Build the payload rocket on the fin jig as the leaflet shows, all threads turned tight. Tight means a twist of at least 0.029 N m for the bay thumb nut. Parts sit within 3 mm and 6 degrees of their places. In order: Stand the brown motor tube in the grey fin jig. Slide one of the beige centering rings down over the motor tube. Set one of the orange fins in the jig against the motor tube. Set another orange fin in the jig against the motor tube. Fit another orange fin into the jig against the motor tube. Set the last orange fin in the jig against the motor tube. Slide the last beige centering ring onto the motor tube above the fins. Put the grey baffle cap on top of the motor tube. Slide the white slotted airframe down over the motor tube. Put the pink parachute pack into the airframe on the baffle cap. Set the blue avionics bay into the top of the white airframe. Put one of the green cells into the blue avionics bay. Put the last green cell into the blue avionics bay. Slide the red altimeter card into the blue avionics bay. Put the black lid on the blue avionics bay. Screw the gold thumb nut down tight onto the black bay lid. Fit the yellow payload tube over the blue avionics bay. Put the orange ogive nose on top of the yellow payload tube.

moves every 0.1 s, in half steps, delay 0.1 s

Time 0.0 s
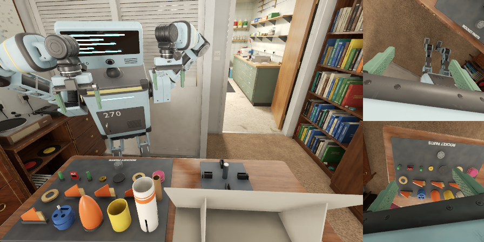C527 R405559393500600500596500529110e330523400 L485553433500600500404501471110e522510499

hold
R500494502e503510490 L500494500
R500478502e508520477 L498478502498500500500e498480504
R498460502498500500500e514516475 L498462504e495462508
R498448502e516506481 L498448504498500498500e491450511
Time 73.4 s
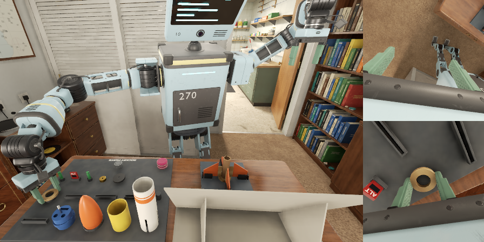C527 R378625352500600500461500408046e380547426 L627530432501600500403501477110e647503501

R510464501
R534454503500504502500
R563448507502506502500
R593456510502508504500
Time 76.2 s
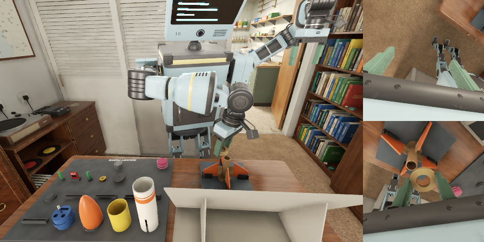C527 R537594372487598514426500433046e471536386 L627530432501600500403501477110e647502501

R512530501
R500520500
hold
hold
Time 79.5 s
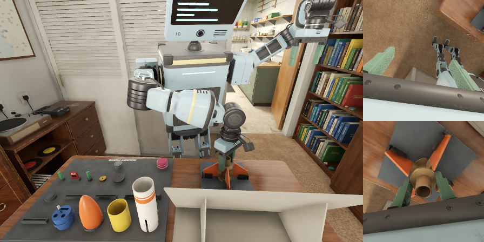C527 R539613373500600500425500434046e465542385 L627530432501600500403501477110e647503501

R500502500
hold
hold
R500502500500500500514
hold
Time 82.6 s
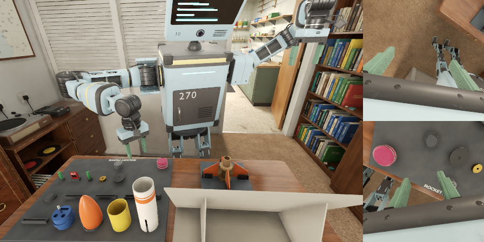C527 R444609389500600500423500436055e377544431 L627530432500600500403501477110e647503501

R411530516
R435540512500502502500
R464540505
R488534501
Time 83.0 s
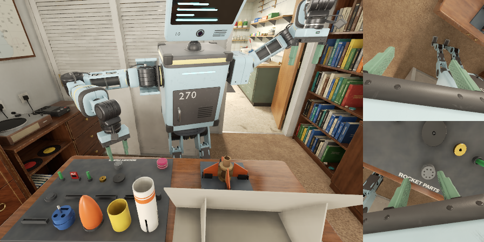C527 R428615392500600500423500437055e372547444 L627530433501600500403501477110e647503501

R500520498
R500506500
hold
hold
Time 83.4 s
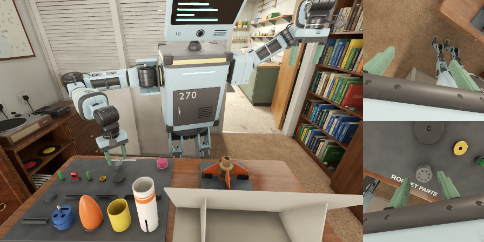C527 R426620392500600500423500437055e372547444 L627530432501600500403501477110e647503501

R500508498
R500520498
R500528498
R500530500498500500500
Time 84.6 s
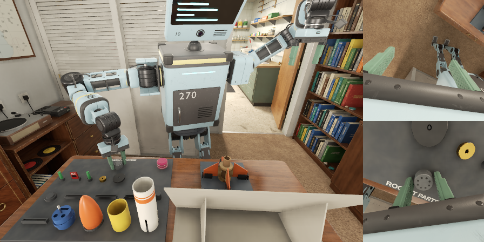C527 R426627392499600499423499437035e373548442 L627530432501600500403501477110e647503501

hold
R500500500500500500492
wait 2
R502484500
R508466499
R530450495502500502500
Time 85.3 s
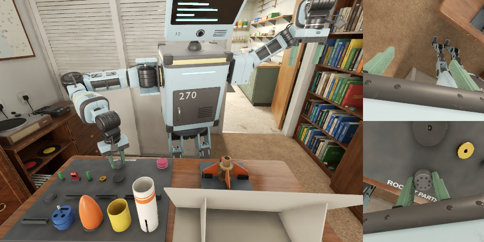C527 R427623391500600499423499437034e373548443 L627530432501600500403501477110e647503501

R553442489504502502500
R583446483504502504500
R605456481504500504500e553474391
R617466478504500504500e568464382
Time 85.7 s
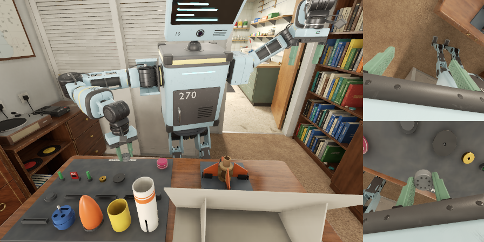C527 R443612389497600502422499437034e379544427 L627530432501600501403501477110e647503501

R619470478504502502500e581464387
R619472480506502501500
R617474480506502501500
R621472480504500504500
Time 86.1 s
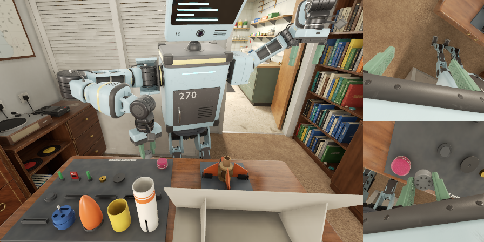C527 R468606384495600506421500438034e399538404 L627530432501600501403501477110e647503501

R619472480504500504500e612476426
R619472480504502502500e615476438
R619472478504502502500
R619474480504500504500
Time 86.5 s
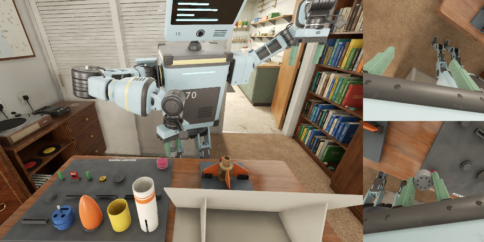C527 R494600380492599510421500439034e424533390 L627530432501600501403501477110e647503501

R619472480504500502500
R619472480504502502500
R617472478504502502500
R613474478502500502500
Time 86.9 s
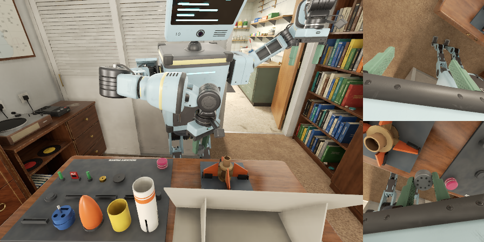C527 R520593375490599513420500440034e450532385 L627530432501600500403501477110e647503501

R605480481502500502500
R585496485
R561514489500502502500
R532526493
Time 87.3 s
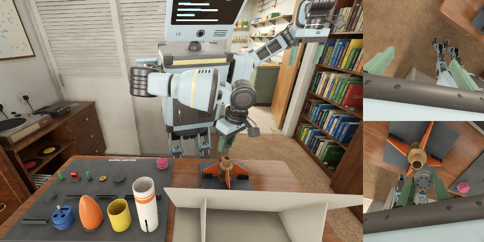C527 R539592372488598515420500440034e471533387 L627530432501600500403501477110e647503501

R510530497500500500500
R500520498
hold
hold
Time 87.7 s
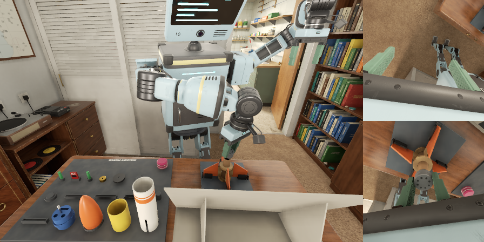C527 R540596372488598515420500440034e473536387 L627530432501600500403501477110e647503501

hold
R500510500
R498518500498500500500
R498518500
R500510500498500500500
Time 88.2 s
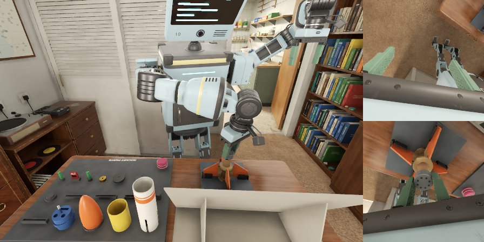C527 R540598372488598515420499440034e473537387 L627530432501600500403501477110e647503501

R500506500
R498504502
hold
R498502504
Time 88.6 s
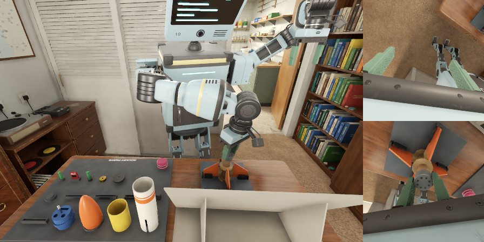C527 R540600372488598514420499440034e473537386 L627530432501600500403501477110e647503501

hold
R498502500e500492502
R498504500496500496500e492490501
R500504500489500493500e480492498
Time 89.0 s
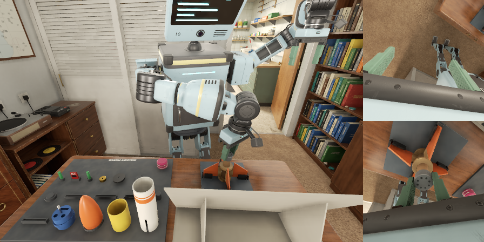C527 R539600372489598514420499440034e472536386 L627530432501600500403501477110e647502501

R500504500485500487500
R500504500483500485500
R500502500485500489500
R500500500489500493500
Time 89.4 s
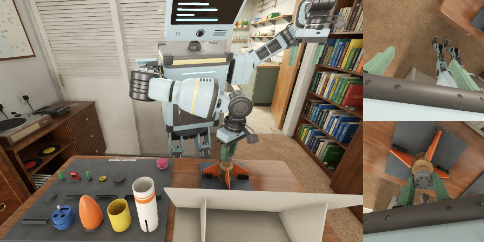C527 R539601372497600502420499440034e465534385 L627530432501600501403501477110e647503501

hold
R502500500498500498500
hold
hold
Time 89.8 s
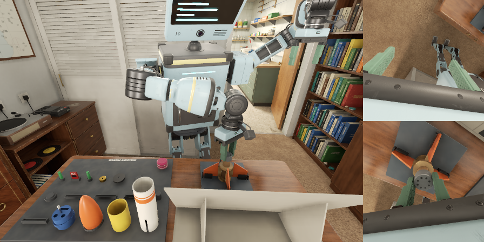C527 R540601372500600498420499440034e464534385 L627530432501600500403501477110e647503501

R498504500
R498508500
R500512500
R500510500
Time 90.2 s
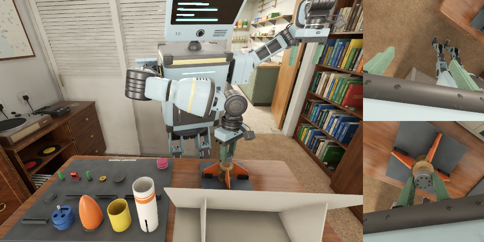C527 R539602372500600499420499440034e464535385 L627530432501600500403501477110e647503501

R500506500
hold
hold
R500502500500500500513
hold
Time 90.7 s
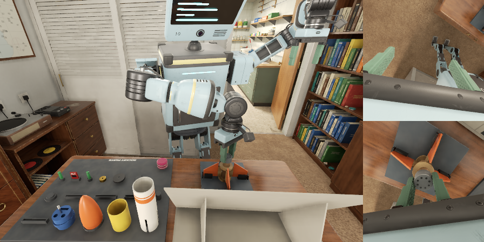C527 R539603372500600499420499440034e464535385 L627530432501600500403501477110e647502501

hold
hold
hold
hold
R500484498
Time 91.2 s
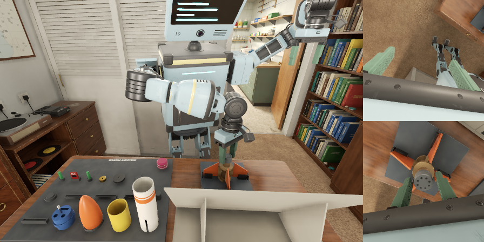C527 R539604372500600499420499440047e464535385 L627530432501600500403501477110e647503501

R498468498500496500531
R489448493500490500500
R475438484500482500500
R449438466500474500500
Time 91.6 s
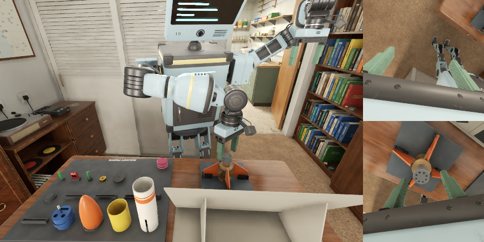C527 R537593371500600498424499435078e461530385 L627530432501600500403501477110e647503501

R426452452502470500500
R411466441502468500500
R404476438500466500500
R404482438500464500500
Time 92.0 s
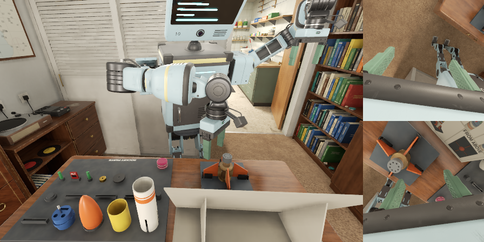C527 R519585359501600499442500419078e446529386 L627530432501600500403501477110e647503501

R404482438500464502500
R402482436500464502500e441496511
R402482438500462500500
R402482438500464500500
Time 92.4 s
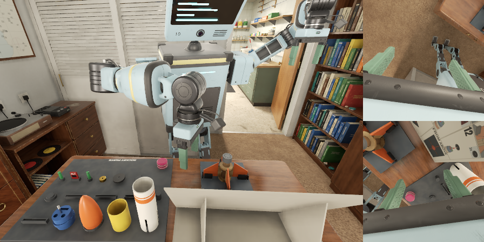C527 R498581346501600500466500406078e433529388 L627530432501600501403501477110e647503501

R402484438500466500500
R407486440500470502500
R415492445500472502500
R434506457500476500500
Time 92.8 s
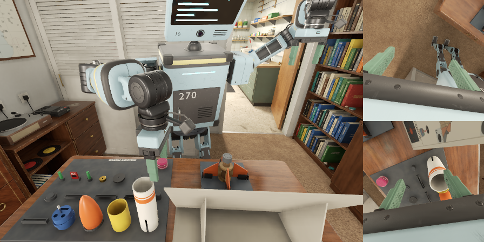C527 R478578333500600500489500401078e426530389 L627530432501600500403501477110e647503501

R451520470500482500500
R474528482498488502500
R491528493498494502500
R500518500500498500500
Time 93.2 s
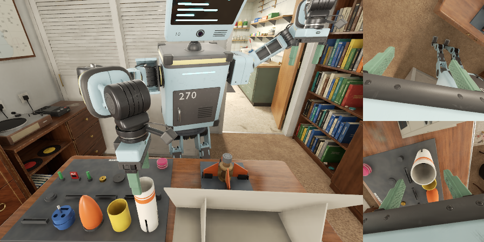C527 R471583329500600500498500400078e424533389 L627530432501600500403501477110e647503501

hold
hold
hold
R500516500
R500532500
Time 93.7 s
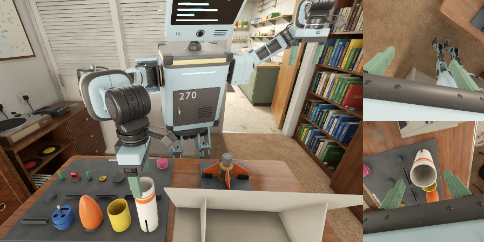C527 R471584329500600500498500400078e424534389 L627530432501600500403501477110e647503501

R500546500
R500550500498500500500
R500540500
R500524500e500504500
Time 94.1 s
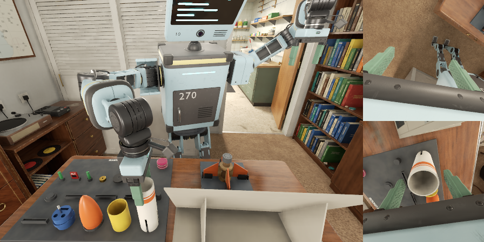C527 R471594329500600500498500400078e423538389 L627530432501600501403501477110e647503501

R500510500
hold
hold
R500500500500500500472
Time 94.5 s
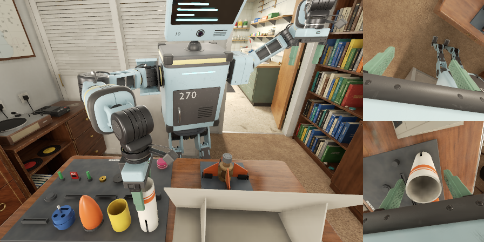C527 R471596329500600499498499400078e423538389 L627530432501600500403501477110e647503501

hold
hold
hold
hold
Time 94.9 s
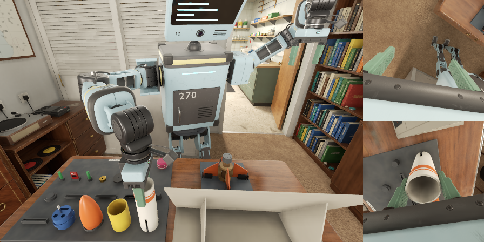C527 R471596329500600499498499400055e423538389 L627530432501600500403501477110e647503501

R500500500500500500491
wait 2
R500492500
R500486500
R500480500
R500478500
R500476500
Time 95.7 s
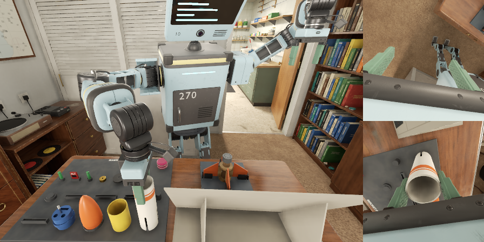C527 R471593329500600499498499400055e423536389 L627530432501600500403501477110e647503501

R500474500
R500468500
R504460504500500502500
R513446515
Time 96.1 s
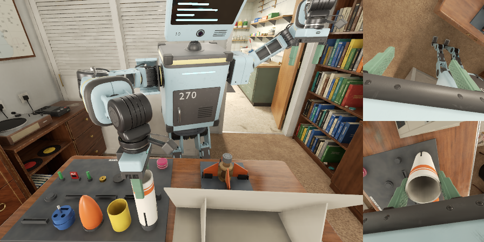C527 R471587329500600499498499400055e424533390 L627530432501600500403501477110e647503501

R524434528500502502500
R544438550500502504500
R564450571500502504500
R581464577501502506500e524468500
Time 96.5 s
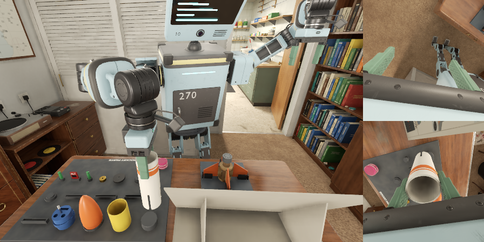C527 R479574337497600499497499400055e425527390 L627530432501600500403501477110e647503501

R590472573502502506500e544470494
R600474566502502504500e559474489
R605476559502502504500e571478490
R609476555500502504500e584476491
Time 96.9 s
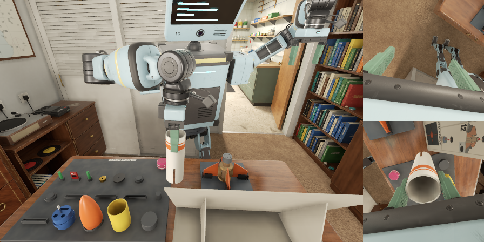C527 R498568352494600500496500400055e437521389 L627530432501600501403501477110e647503501

R611472551500502502500
R611478549500502504500
R608472545500502504500
R606476543
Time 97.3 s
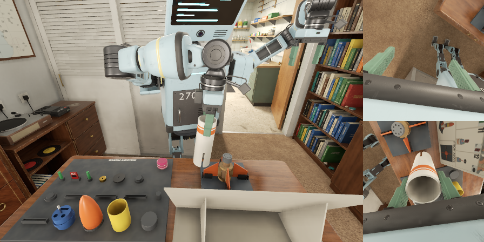C527 R522562363490600500494500400055e458517389 L627530432501600500403501477110e647503501

R600482540500502502500
R579496533
R556514523500500502500
R529526512
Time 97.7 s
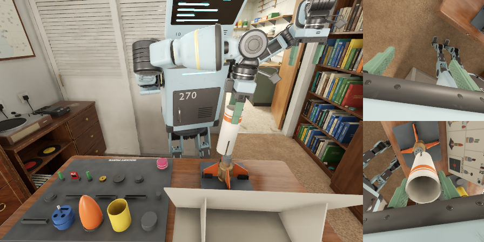C527 R541560371488599501493500400055e475516392 L627530432501600500403501477110e647503501

R510530503
R500520500
hold
hold
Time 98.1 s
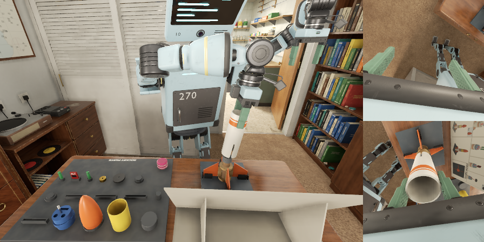C527 R544565372488599501493500400055e476518392 L627530432501600501403501477110e647503501

hold
R500512500
R500524500500500502500
R500530500
